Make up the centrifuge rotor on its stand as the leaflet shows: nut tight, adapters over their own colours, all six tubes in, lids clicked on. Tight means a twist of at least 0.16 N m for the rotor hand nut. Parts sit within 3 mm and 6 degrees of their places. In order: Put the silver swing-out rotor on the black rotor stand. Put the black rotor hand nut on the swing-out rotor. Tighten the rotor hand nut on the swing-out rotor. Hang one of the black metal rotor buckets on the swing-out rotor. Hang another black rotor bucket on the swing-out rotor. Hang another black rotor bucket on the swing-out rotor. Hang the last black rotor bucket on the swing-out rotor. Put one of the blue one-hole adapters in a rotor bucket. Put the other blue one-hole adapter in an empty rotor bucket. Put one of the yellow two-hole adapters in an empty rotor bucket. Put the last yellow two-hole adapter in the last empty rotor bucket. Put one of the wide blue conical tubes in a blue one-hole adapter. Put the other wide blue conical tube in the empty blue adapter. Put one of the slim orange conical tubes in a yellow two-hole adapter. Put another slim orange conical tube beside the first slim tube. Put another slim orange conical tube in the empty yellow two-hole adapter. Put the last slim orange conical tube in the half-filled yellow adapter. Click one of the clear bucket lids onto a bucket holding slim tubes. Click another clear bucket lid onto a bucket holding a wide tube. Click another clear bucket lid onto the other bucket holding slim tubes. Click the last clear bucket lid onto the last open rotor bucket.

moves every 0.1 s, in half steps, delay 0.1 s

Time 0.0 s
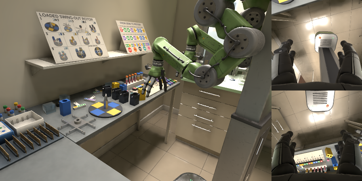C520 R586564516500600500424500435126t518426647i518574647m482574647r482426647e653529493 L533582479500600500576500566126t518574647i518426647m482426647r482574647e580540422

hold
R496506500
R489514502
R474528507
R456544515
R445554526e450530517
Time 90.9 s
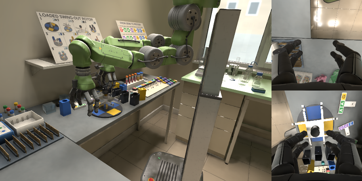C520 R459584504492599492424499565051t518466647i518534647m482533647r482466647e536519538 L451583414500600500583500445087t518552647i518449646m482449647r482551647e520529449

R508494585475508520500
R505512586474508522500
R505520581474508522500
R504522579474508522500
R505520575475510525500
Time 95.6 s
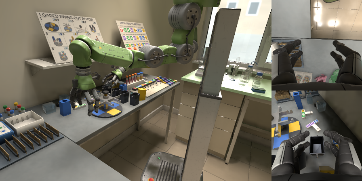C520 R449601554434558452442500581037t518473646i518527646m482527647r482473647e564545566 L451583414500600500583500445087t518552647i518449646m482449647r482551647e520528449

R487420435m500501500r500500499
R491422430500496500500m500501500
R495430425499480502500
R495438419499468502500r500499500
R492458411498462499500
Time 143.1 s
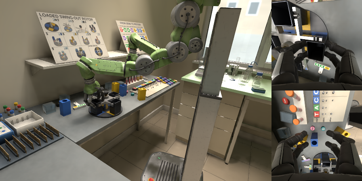C520 R496583580500600500582500443051t519467646i518534647m482533646r482467646e568542565 L447609482515596524445528422042t518530646i518471646m482471645r482530646e515543467

hold
Lt500489497i500515496m500516496r500482495
Lt500499500i500501500m500501500r500499500
Lt500501500i500499500m500499500r500501500
Lt500501500i500499500m500499500r500501500
L503500499t500502500i500498500m500498500r500502500
Lt500503500i500498500m500498500r500502500
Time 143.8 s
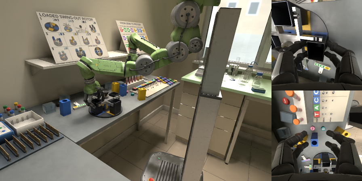C520 R496583580500600500582500443051t519467646i518534647m482533646r482467646e568542565 L447609482515596524445528422046t518532646i518469646m482469646r482532646e515543467

Lt500503500i500497500m500497500r500503500
L502498501i500497500m500497500
Li500497500m500497500r500502500
Li500497501m500497501
Lt500501501m500498501
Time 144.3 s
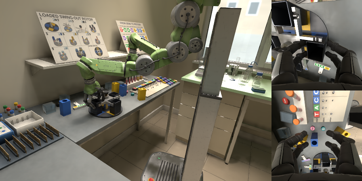C520 R496583580500600500582500443051t519467646i518534647m482533646r482467646e568542565 L447609482515596524445528422053t518535646i518466646m482466646r482535646e515543467

hold
hold
hold
L502490501i500498500m500499500
L502478501
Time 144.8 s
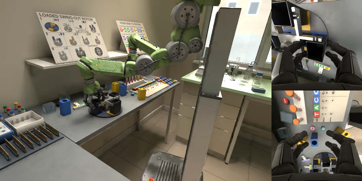C520 R496583580500600500582500443051t519467646i518534647m482533646r482467646e568542565 L447609482515596524445528422054t518536647i518465647m482465646r482535646e515543467

L502462501i500499500
L502446501
L487446499
L463466496
L436484494
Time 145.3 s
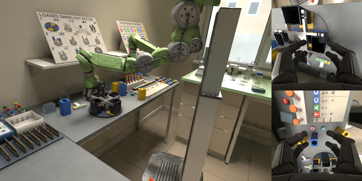C520 R496583580500600500582500443051t519467646i518534647m482533646r482467646e568542565 L445598482515596524445528422056t518536647i518464647m482464646r482535646e511537467

L415494493499500502500
L405494491497500512500
L407494490495500524500
L416494491492500531500
L421494493491500535500
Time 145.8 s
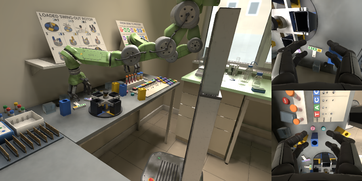C520 R495583580500600500582500443051t519467646i518534647m482533646r482467646e568542565 L421597479506597522442521421056t518536647i518464647m482464646r482535646e495530467

L425496494492500536500
L431498495494500532500
L446498496495500524500
L465498497497500514500
L482498497497500507500
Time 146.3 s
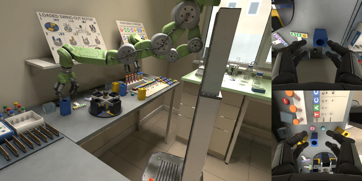C520 R496583580500600500582500443051t519467646i518534647m482533646r482467646e568542565 L403596478482597517439502421056t518536647i518464647m482464646r482535646e491529467

hold
L502496501
hold
hold
hold
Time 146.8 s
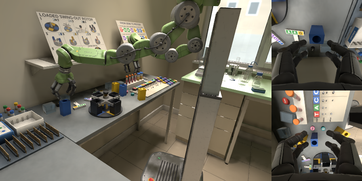C520 R496583580500600500582500443051t519467646i518534647m482533646r482467646e568542565 L401596478480597516439500421056t518536647i518464647m482464646r482535646e491529467

hold
hold
hold
L501508503t500503500i500497500m500497500r500504501e493482502
L498518506t500505500i500496500m500496500r500505501
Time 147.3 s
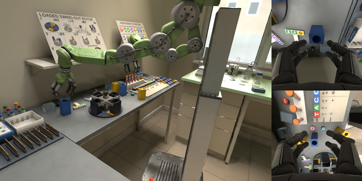C520 R496583580500600500582500443051t519467646i518534647m482533646r482467646e568542565 L401596478480597516439500421056t518536647i518464647m482464646r482535646e490528467

L496530509m500496500
L496540509
L495532507
L499518504
L502506501
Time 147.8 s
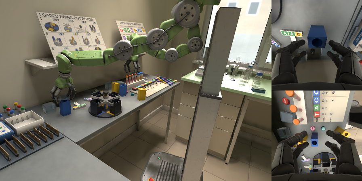C520 R495583580500600500582500443051t519467646i518534647m482533646r482467646e568542565 L399605479480597516439500421064t518540647i518460647m482460646r482540647e486525468

L504500500499500502500
hold
hold
hold
hold
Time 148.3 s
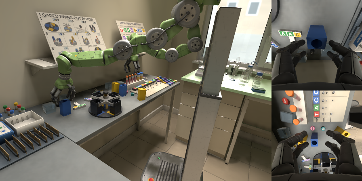C520 R496583580500600500582500443051t519467646i518534647m482533646r482467646e568542565 L399605479479597516439500421064t518540647i518460647m482460646r482540647e487525468

hold
hold
hold
hold
hold
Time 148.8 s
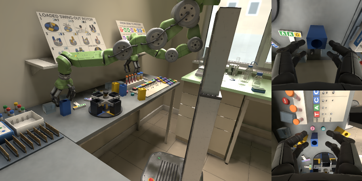C520 R496583580500600500582500443051t519467646i518534647m482533646r482467646e568542565 L399606479479597516439500421064t518540647i518460647m482460646r482540647e487525468

hold
hold
hold
hold
hold
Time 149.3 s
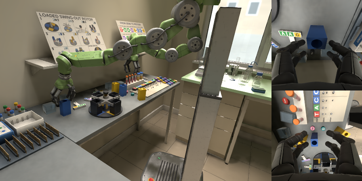C520 R496583580500600500582500443051t519467646i518534647m482533646r482467646e568542565 L399606479479597516439500421064t518540647i518460647m482460646r482540647e487525468

hold
hold
hold
Lt500497500i500503500m500503500r500497500
L504498501t500491500i500509500m500505500r500495500
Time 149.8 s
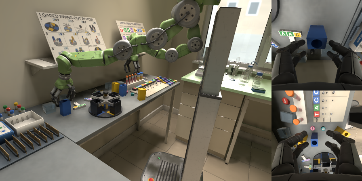C520 R496583580500600500582500443051t519467646i518534647m482533646r482467646e568542565 L399606479479597516439500421064t518540647i518460647m482460646r482540647e487525468

Lt500490500i500505500
Lt500495500i500505500m500505500r500495500
Lt500497500i500504500m500505500r500494500
Lm500505500
Lt500494499i500507499m500506499r500493498
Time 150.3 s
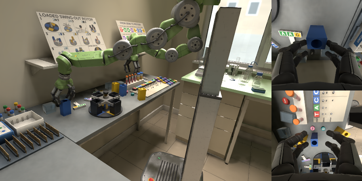C520 R496583580500600500582500443051t519467646i518534647m482533646r482467646e568542565 L399606479479597516439500421049t518532647i518467647m482467647r482532647e487525468

Lt500485496i500519495m500518496r500482495
Lt500478493i500529491m500526492r500474491
Lt500484495i500523493m500516495r500484495
Lt500489497i500517496m500501500r500499500
Lt500493498i500512497m500488504r500511504
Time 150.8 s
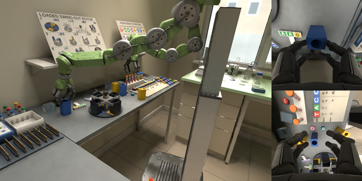C520 R496583580500600500582500443051t519467646i518534647m482533646r482467646e568542565 L399606479479597516439500421045t518529646i518468646m482490640r482509640e487525468

Lt500495499i500509499m500486505r500514505
Lt500496499i500506499m500488503r500512503
L504492500t500497499i500505499m500491501r500509502
L504478500500506500500i500504499m500494501r500506501
L508458497500514500500t500498500i500503500m500495501r500505501
